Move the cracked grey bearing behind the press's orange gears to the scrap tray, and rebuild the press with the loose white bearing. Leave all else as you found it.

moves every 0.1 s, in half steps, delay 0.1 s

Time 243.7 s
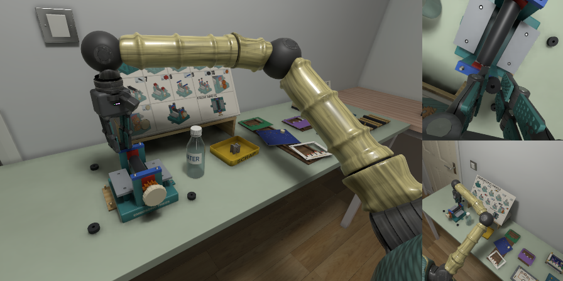C529 R437572382500600500416500446021e551517422

R500502500500608500500
R500502500500608500500e504468479
R500502500500608498500
R500502500500608498500e503466473
R500502500500608498500
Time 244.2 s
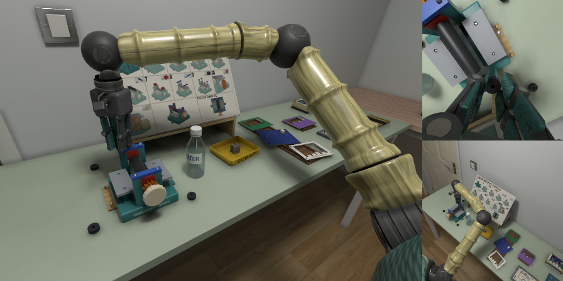C529 R437572382500600500410500544021e553508416

R500502500500608498500e505462469
R500502500502610500500
R500502500502612498500e503460461
R500502500500614498500
R500502500500614500500e502458453
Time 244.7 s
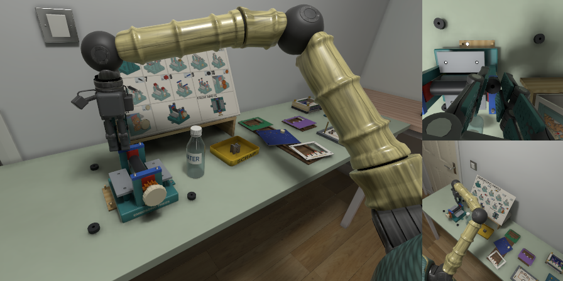C529 R437572382500600499493501600021e554497406

R500502500502614500500
R500502500502614500500e498458445
R500502500502616498500
R500502500500616498500
R500502500502618500500e493458426
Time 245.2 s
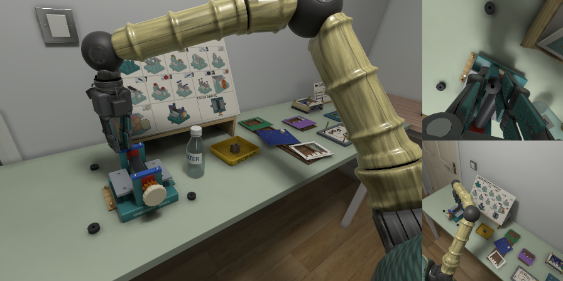C529 R437572382500600499585501552021e554485390

R500502500502618500500
R500504500502618498500e488464419
R500504500502618498500
R500504500502618498500e482472410
R500504500502620498500
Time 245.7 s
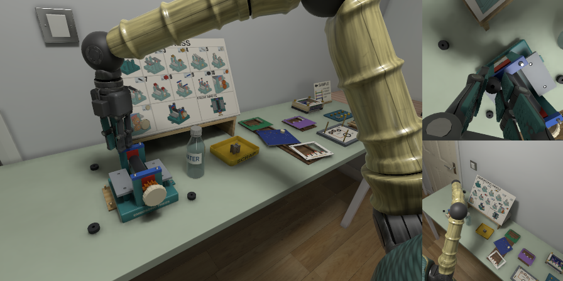C529 R438572382500600499584500446021e551476369

R500504500502620498500e475482403
R500504500502620498500
R500504500502618498500e470494402
R500504500502604498500
R500502500502560500500
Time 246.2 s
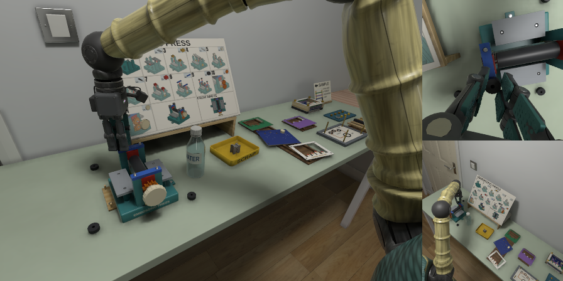C529 R438572382500600499491499400021e544473344

hold
hold
R500502500502496498510
R500500500502488500500e494502487
R500500500502458500500e500500500
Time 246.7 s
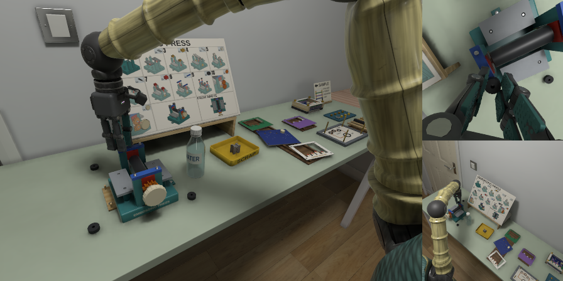C529 R438573382500600500487500401032e543473341

R500498498500426500500
R500500500500408500500
R500502502500398500500
R500500498500394500500e526508587
R500498498500392500500
